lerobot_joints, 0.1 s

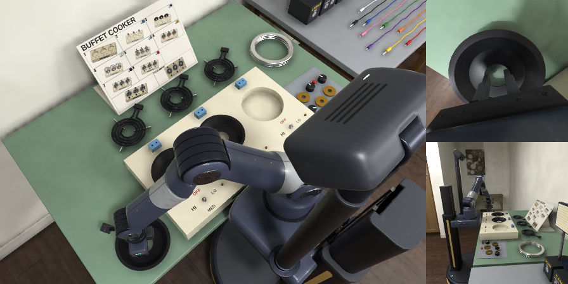R joints -63 52 85 0 42 5, 272 425 37, 0 0 -100, 86 -52 0, 32. Torso joints 530. Base. Camera -62 429 1118, 37 -33 -87, -66 -75 0
{"j1.pos": -63.5, "j2.pos": 52.5, "j3.pos": 85.5, "j4.pos": -0.1, "j5.pos": 41.9, "j6.pos": 4.5, "grip.pos": 29, "t1.pos": 530.2, "forward.pos": 0.0, "left.pos": 0.0, "turn_left.pos": 0.0}

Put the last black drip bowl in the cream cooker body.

{"j1.pos": -61.9, "j2.pos": 45.6, "j3.pos": 89.2, "j4.pos": -0.1, "j5.pos": 45.1, "j6.pos": 3.0, "grip.pos": 32, "t1.pos": 530.3, "forward.pos": 0.1, "left.pos": 0.1, "turn_left.pos": 0.0}
